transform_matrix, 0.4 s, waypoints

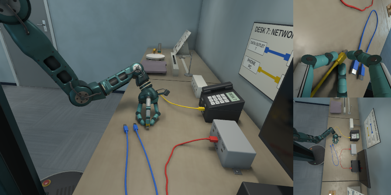R 483 -66 20, -23 -73 -64, -92 -5 38, 23, tips 0 -19 152, 18 10 152, -17 10 152. Base. Camera 297 -613 434, 27 85 -46, 96 -29 3
matrix: 0.308 -0.924 -0.227 0.483 -0.680 -0.046 -0.732 -0.066 0.666 0.379 -0.642 0.020; gripper: 0.023; thumb: 0.000 -0.019 0.152; index: 0.018 0.010 0.152; middle: -0.017 0.010 0.152
base: 0.000 0.000 0.000

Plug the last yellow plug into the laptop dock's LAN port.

matrix: 0.310 -0.923 -0.229 0.482 -0.682 -0.048 -0.730 -0.066 0.663 0.383 -0.644 0.015; gripper: 0.018; thumb: 0.000 -0.019 0.153; index: 0.012 0.007 0.152; middle: -0.016 0.009 0.153
